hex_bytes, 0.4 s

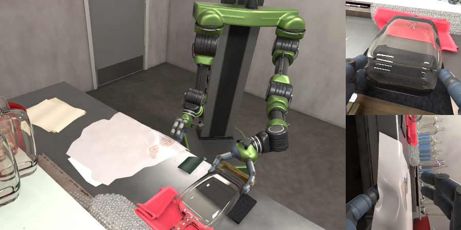R 57 639 801, -38 9 -92, -3 -100 -8, 50, tips 0 -34 145, 12 33 147, -12 33 147. L 223 598 560, -55 35 -76, -81 0 59, 103, tips 0 60 146, 12 -59 147, -12 -60 146. Camera 1403, 4 55 84, 100 -7 0

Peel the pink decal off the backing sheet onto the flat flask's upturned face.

8078A37BC8787FF7F29C38008008008008008008008008008008008008008008004D7800800800800800800800800800
